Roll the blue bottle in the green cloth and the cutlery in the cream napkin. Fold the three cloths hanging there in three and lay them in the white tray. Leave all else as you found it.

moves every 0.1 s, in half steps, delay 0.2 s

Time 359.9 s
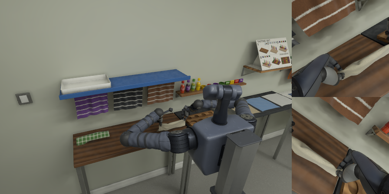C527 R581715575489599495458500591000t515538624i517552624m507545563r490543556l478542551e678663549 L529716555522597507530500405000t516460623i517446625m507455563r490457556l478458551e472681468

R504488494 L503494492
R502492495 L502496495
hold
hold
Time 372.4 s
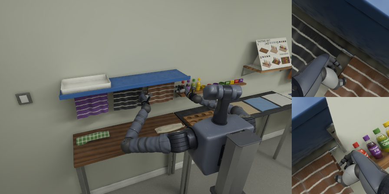C527 R562660608406515531526469592017t515524625i515570626m506543574r490540566l479539559e674680547 L503659586548515587581531450018t515476624i516430626m506457574r490460566l479461559e473690463

R487500495 L512500507e507504510
R487500495 L512500505502500499500e507504510
R486500494 L513500505
R486500494 L513500505
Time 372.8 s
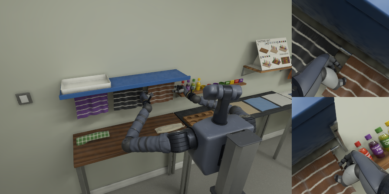C527 R559659607406515532526469592017t515524625i515570626m506543574r490540566l479539559e672680547 L506659588547515587581531450018t515476624i516430626m506457574r490460566l479461559e474690465

R488500495 L513498505
R488500495 L513500505
R491498495 L511500504
R494500496 L506500504
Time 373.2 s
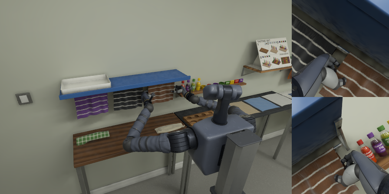C527 R556660606406515532526469591017t515524625i515570626m506543574r490540566l479539559e669681548 L509659589548514587581531450018t515476624i516430626m506457574r490460566l479461559e476691467

hold
hold
hold
hold
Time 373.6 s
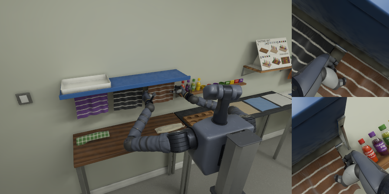C527 R555660605406515532526469592017t515524625i515570626m506543574r490540566l479539559e668681548 L510659589548514587581531450018t515476624i516430626m506457574r490460566l479461559e477692468

hold
R501498502t500501500i500498500 Li499501500
R499496503500498500500t500507499i500493499m500500499 L497498499497500499500t501493499i500507498
R500494504t500504500i500496500m500501500 L496498500t500497500i499504500
R502496504t500507498i500493498m500500499 L496498500t500496500i500505500
R504498503t501515496i502485496m500500497r500500498l500501498 L496498500t500498501
R504498504t500503500i500496500m500500501r500500501l500500501 L496498502t500497500i501505500
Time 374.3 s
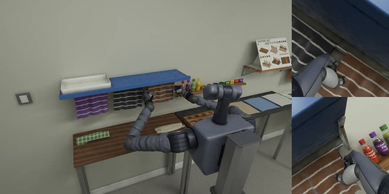C527 R555659606406515531525469592011t515529624i516565625m506544574r490540566l479539559e668681548 L509659589548515587581530450012t515472624i515434625m506457574r490460566l479461559e476691468

R503498505r500500501l500500501 L496498502t500496500i500505500
R502498504t499497502i499502502m500500502 L498498501t500495500i500505500
R501498502t500501501i500498501 L496498500i500505500
R502498504t500503500i500496500 L496498500t500496500i501506500
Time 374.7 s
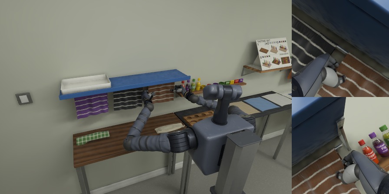C527 R555659607406515531525469592003t515534624i516560625m506544574r490540566l479539560e668680548 L509659590548515587581530450006t515469624i516439626m506457574r490460566l479461559e476690468

R502498504t500504500i500495500 L496496502t500495500i501506500
R504498503t500504500i501495500 L496498502t500495500i501506500
Ri501495500 Lt500495500i501506499
R500498500t500504500i501495499 Lt500495500i501506499
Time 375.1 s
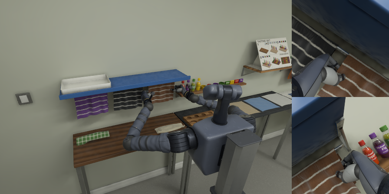C527 R556658608406515531525469592000t515537624i516555626m506543574r490540566l479539560e668680548 L508658590548515587581530450000t515463625i516446626m506457574r490460566l479461559e476690468

Rt500504500i501494498 Lt500494499i501506498
Rt500505500 Lt500492499
Rt500507500 Lt500488496i501510497
Rt501513496i502488496m500500499r500500499l500500499 Lt502475490i504522490m501500497r500500497l500500498
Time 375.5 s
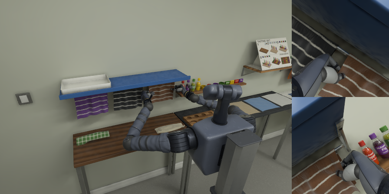C527 R556658608406515531525469592000t515538625i517553626m506543574r490540566l479539560e669680549 L507658590548515587581530450000t515462626i517448626m506457574r490460566l479461559e476690468

Rt503524489i504477490m500500497r500500497l500500497 Lt503465483i506532482
Rt504533482i506467482l501500497 Lt504464483i507534482m500500497r500500497l501500497
Rt504533483m500500497r500500497 Lm500500497r500500497
R504500494i506470483m500500497r500500497l501501497 L502498495m500500497r500500497l501499498
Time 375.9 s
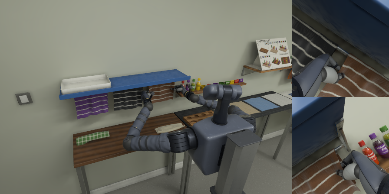C527 R556658608406515531525469592000t515540625i517551626m506544573r490540565l479539559e669680549 L507658590548515587581530450000t515461625i516448626m506457572r490460564l479461558e476690468

R507500488m500500497 L506498486t510465484i506529483m500500497r500500497l500500498
R510498479m500500497r500500497e514496497 L510498475m500500497r500500497l500500498
R513496471m500500497r500500497l500500498e519492497 L513496467m500500497l500500498
R514494469m500500497l500500498 L511496463t513470487i505524485m500500497r500499497l500499498
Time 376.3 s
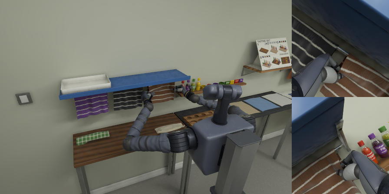C527 R557658606406515531525469592000t514541624i517550625m506544569r490540561l479540555e669680548 L508658588548515587581530450000t507458624i518454624m506457568r490460560l479461555e475690467

R514496469m500500497r500501497l500500498 L513496463i504519487m500500497l500499498
R512496474m500500497l500501498 L510498471t514475489m500500497
R509498482m500501498 L508498480i504517488m500500497r499499499l500499499
Rm500501498r499501499 L505498491i503515490m500500498l500499499e495494494
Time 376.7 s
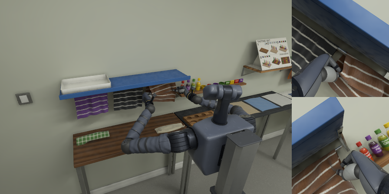C527 R560657599406515531525469592000t514541624i517550625m506544565r490540558l479540552e673679547 L511657580548515587581530450000t504450621i519464620m506454566r491459557l479460552e474691463

R501500497m500501499l500501499 L501500497r499498499
Rr500501499
Rr500502499
hold
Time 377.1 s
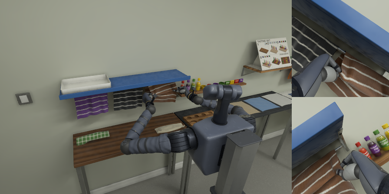C527 R560657598406515531525469592000t514541624i517550625m506545563r490541557l478541551e675680547 L511657579547515587581530450000t504448620i520466619m506453565r490458556l478459551e473690461

hold
hold
hold
hold
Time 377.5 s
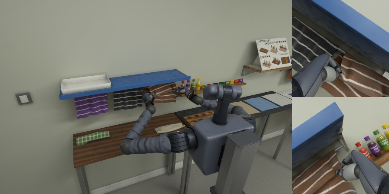C527 R560657598406515531525469592000t514541624i517550625m506545563r490543556l478542550e675680547 L512657579548515587581530450000t504447620i520467618m506452565r490457556l478459551e473690461

Li502510493m500502499
hold
Li501506496
Lm500502499
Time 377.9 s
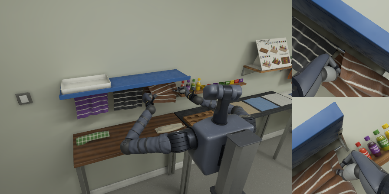C527 R560657598406515531525469592000t514541624i517550625m506545563r490543556l478542550e675680547 L512657579548515587581530450000t505445619i521472615m506452565r490457556l478459551e473690461

Lt513481491i502507495
Li502508494
hold
hold
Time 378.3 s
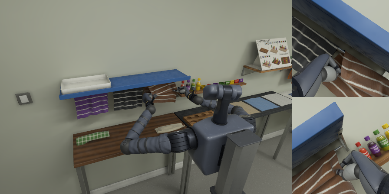C527 R560657598406515531525469592000t514541624i517550625m506545563r490543556l478542550e675680547 L512657579548515587581530450000t505445619i521471615m506451565r490457556l478459551e473690461

hold
Li501506496
hold
hold
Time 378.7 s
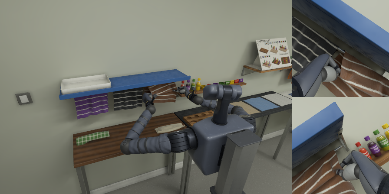C527 R560657598406515531525469592000t514541624i517550625m506545563r490543556l478542550e675680547 L512657579548515587581530450000t505445619i521472615m506451565r490457556l478459551e473690461

Li502508494
hold
hold
Li501506495
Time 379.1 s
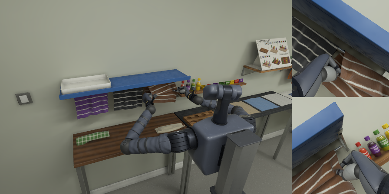C527 R560657598406515531525469592000t514541624i517550625m506545563r490543556l478542550e675680547 L512657579548515587581530450000t505444619i521472615m506451565r490457556l478459551e473690461

hold
Li501505496
hold
hold
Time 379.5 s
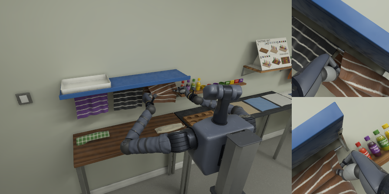C527 R560657598406515531525469592000t514541624i517550625m506545563r490543556l478542550e675680547 L512657579548515587581530450000t505444619i521474613m506451565r490457556l478459551e473690461

hold
hold
Lm500502500
hold
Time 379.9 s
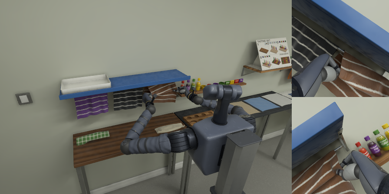C527 R560657598406515531525469592000t514541624i517550625m506545563r490543556l478542550e675680547 L512657579548515587581530450000t506443618i521474613m506451565r490457556l478459551e473690461

hold
hold
hold
hold
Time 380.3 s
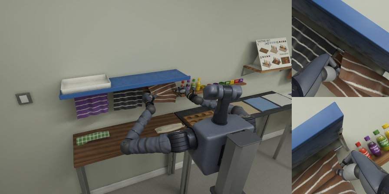C527 R560657598406515531525469592000t514541624i517550625m506545563r490543556l478542550e675680547 L512657579548515587581530450000t506443618i521474613m506451565r490457556l478459551e473690461

hold
hold
hold
hold
hold
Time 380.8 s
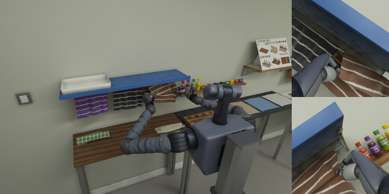C527 R560657598406515531525469592000t514541624i517550625m506545563r490543556l478542550e675680547 L512657579548515587581530450000t506443618i521474613m506451565r490457556l478459551e473690461

hold
hold
hold
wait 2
R499500498t504529486i505472485m500500501l500500501 L502500499t509485493i500502499m500502500
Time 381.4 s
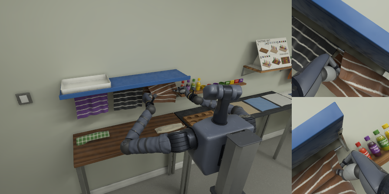C527 R560657598406515531525469592000t514541624i517550625m506545563r490543556l478542550e675680547 L512657579548515587581530450000t506442618i521474613m506451565r490457556l478459551e473690461

R498502496498502501500t503518492i503484492m500499504r500499504l501499503 L504502498t507496498i498492505m501504503r500501504l501501503
R497502495t501501499i500502499m500500506r500497508l501498507 L505502497t509516505i495476510m501505507r500502508
R497502495500500500500t501497500i499505500m500498508r500498506l500498505 L505502497t505516506i496475512m500504507r500501506l500502505
R498502496t501490500i498512500m500499508l500499503 L504502498501500502500t506524506i495465512l500501503
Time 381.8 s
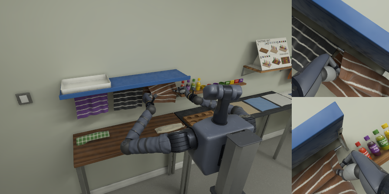C527 R560657597406515532526470592000t514541624i517551625m506544565r490542558l478541552e674680547 L512657578548515587581530450000t506442618i520474613m506452566r490458558l479459553e473690461

R496504497t502493500i499508500r500500502l500500502 L503504501t513519505i494470508m500502504r500500502
R496504500t501491500i499510500r500500502 L504504503t517526503i494465502r500500502l500500502
R496506500t500496500i499504500r500500502 L504504503t511512502i497483501m500501501r500500502
R496506502t499495500i499505500r500500502l500500501 L503506505t501506500i500496499r500500502
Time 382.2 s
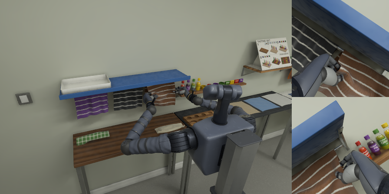C527 R560658597406515531526470592003t515534624i516560625m507543574r490541563l478540557e674681547 L513658578547515587581531450000t509463623i516444625m506455573r490459563l478461556e473691461

R495504503t500496500i500504500 L503506505t496501500i501503500l501500502
R495504503t500495500i500505500l500500501 L503504505r500501501
R495506503 L503504505
R496504504 L501504506i500501500
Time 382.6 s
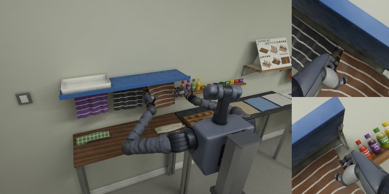C527 R558659597406515531526470592012t515527624i515567625m507543574r490540566l478540559e673681547 L513659579547515587581531450018t517475625i515429626m506457574r490459566l478461559e474692462

R496502506l501499501 L499504507
R496502506 L496502506i500501500
R498502505 L497502504
R499502503
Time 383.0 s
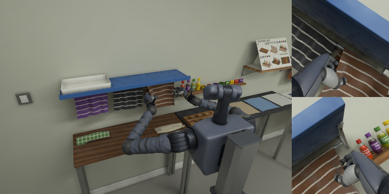C527 R557660598406515531526470592016t515525624i515569625m507543574r490541566l478539559e672682547 L514660581548515587581531450018t515476625i515430626m506457574r490460566l479461559e475693463

L500500500
hold
hold
hold
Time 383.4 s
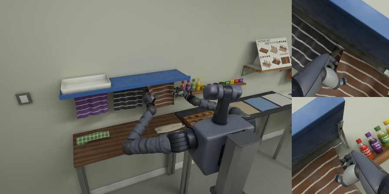C527 R557660599406515531526470592016t515525624i515569625m507543574r490540566l479539560e671682547 L513660581547515587581531450018t515476625i515430626m506457574r490460566l479461559e475693463

hold
hold
hold
hold
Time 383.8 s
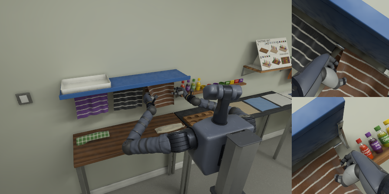C527 R557660599406515531526470592016t515525624i515569625m507543574r490540566l479539560e671682547 L513660581547515587581531450018t515476625i515430626m506457574r490460566l479461559e475693463

hold
hold
hold
hold
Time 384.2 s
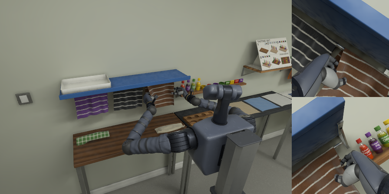C527 R557660599406515531526470592016t515525624i515569625m507543574r490540566l479539560e671682547 L513660581547515587581531450018t515476625i515430626m506457574r490460566l479461559e475693463

hold
hold
hold
hold
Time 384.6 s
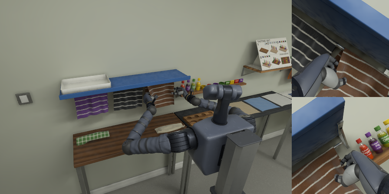C527 R557660599406515531526470592016t515525624i515569625m507543574r490540566l479539560e671682547 L513660581547515587581531450018t515476625i515430626m506457574r490460566l479461559e475693463

hold
hold
hold
hold
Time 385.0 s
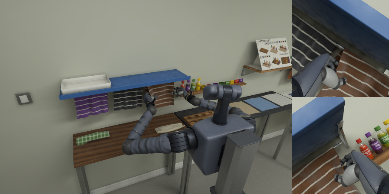C527 R557660599406515531526470592016t515525624i515569625m507543574r490540566l479539560e671682547 L513660581547515587581531450018t515476625i515430626m506457574r490460566l479461559e475693463

hold
hold
hold
hold
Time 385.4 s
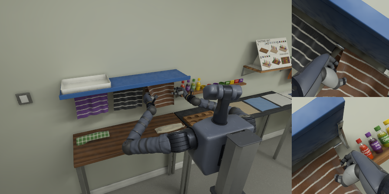C527 R557660599406515531526470592016t515525624i515569625m507543574r490540566l479539560e671682547 L513660581547515587581531450018t515476625i515430626m506457574r490460566l479461559e475693463

hold
L500496504t500497500i500503500
L497494508499500498500t500494499i500505499r500500499
L497496508t500496500i500504500r501500500
L497498504t500497499i500503499r500500499
L496498502t500494499i501507499m500500498r500500498l500500498
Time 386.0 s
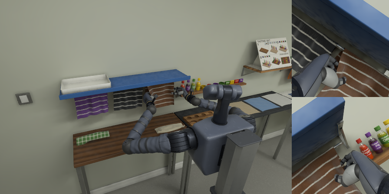C527 R557660599406515531526470592016t515525624i515569625m507543574r490540566l479539560e671682547 L513660582548515587581530450013t515472624i515433625m506457574r490460566l479461559e475692464

L495496503t499496500i500505500m500500501r499500500l500501500
L495496503i500502501m500500501r500500501l500500501
L496498502t500498501i500502501
L496498502t500496500i500505500
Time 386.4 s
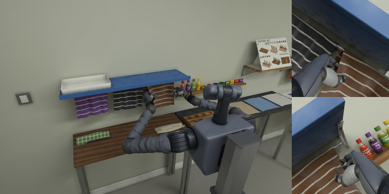C527 R557660599406515531526470592016t515525624i515569625m507543574r490540566l479539560e671682547 L512659583548515587581530450006t515468624i516438625m506457573r490460565l479461558e475692464

L495498503t500498499i500503499
L495498503t501493498i501507498m500500498r500500498l501500498
L496498502t500496500i501505500m500499500r500499500l501500500
Lt500498501i500502501m500500501r500500501
